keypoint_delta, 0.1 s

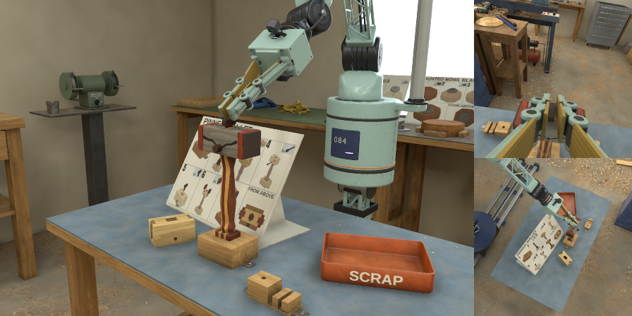R -10 117 950, -56 57 -60, -74 -2 68, 11. Base. Camera 463, 0 23 97, 100 0 0

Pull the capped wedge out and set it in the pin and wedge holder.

R499499501492500507508501492 B500500500
